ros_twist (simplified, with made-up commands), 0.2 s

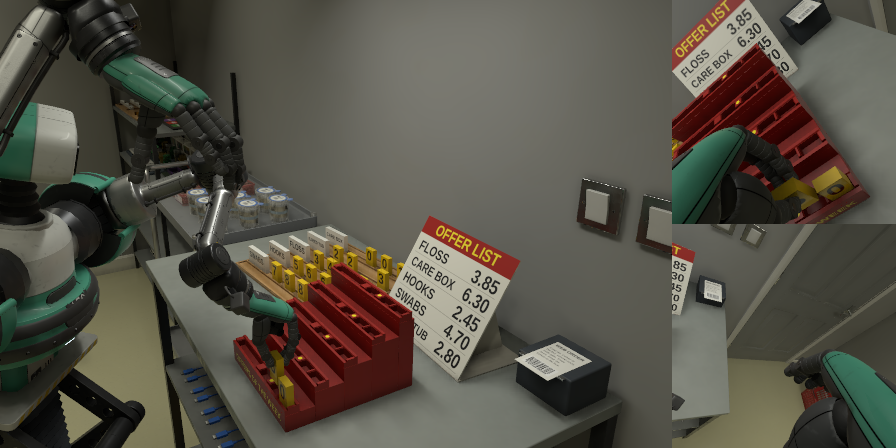R 455 -235 499, 0 0 -100, 100 0 0, 96, tips 15 -12 123, 21 106 124, 4 106 125, -13 107 122, -28 104 102. L 492 -9 110, 0 0 -100, -81 -58 0, 9, tips 15 -35 125, 23 -58 126, 6 -59 125, -10 -43 55, -22 -42 51. Base. Camera 698 -833 660, -11 93 -34, 99 11 -1

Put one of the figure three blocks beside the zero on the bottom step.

right_twist: {linear: {x: 0.000, y: 0.000, z: 0.000}, angular: {x: 0.00, y: 0.00, z: 0.00}}
right_gripper: {position: 0.096}
right_thumb: {thumb_x: 0.000, thumb_y: 0.000, thumb_z: 0.000}
right_index: {index_x: 0.000, index_y: 0.000, index_z: 0.000}
right_middle: {middle_x: 0.000, middle_y: 0.000, middle_z: 0.000}
right_ring: {ring_x: 0.000, ring_y: 0.000, ring_z: 0.000}
right_little: {little_x: 0.000, little_y: 0.000, little_z: 0.000}
left_twist: {linear: {x: 0.001, y: -0.001, z: -0.028}, angular: {x: 0.00, y: 0.00, z: 0.00}}
left_gripper: {position: 0.000}
left_thumb: {thumb_x: 0.000, thumb_y: 0.000, thumb_z: 0.000}
left_index: {index_x: 0.000, index_y: 0.000, index_z: 0.000}
left_middle: {middle_x: 0.000, middle_y: 0.000, middle_z: 0.000}
left_ring: {ring_x: 0.000, ring_y: 0.000, ring_z: 0.000}
left_little: {little_x: 0.000, little_y: 0.000, little_z: 0.000}
cmd_vel: {linear: {x: 0.000, y: 0.000}, angular: {z: 0.00}}
